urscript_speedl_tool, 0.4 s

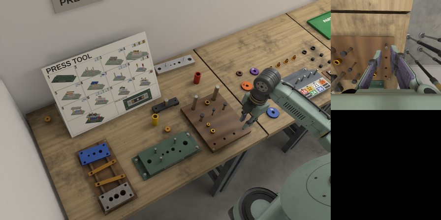R 386 987 649, -1 100 -1, 52 0 -85, 22. Base. Camera 1931, 5 82 57, 100 -6 0

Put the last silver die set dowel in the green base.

speedl(in_tool([0.006, 0.002, 0.005, 0.00, 0.00, 0.00]), a=5)
rq_move(208)
set_base([0.000, 0.000, 0.000])
